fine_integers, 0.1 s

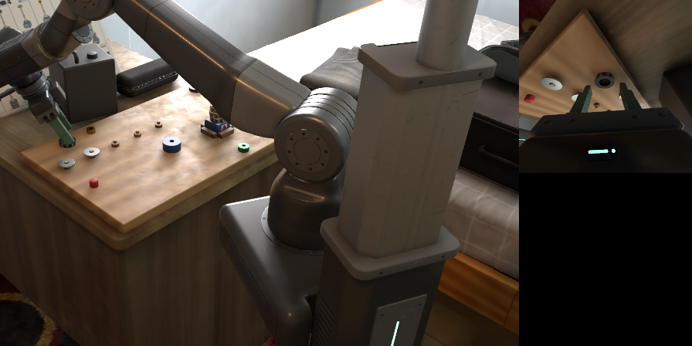R 603 336 53, -3 -42 -91, 100 -7 0, 52. Base. Camera -689 450 797, 75 -35 -55, -38 -92 6
60316,33552,5338,20528,19165,-4596,5170,0,0,0

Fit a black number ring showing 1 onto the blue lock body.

60296,33558,4064,20531,19163,-4574,5170,5,-9,4
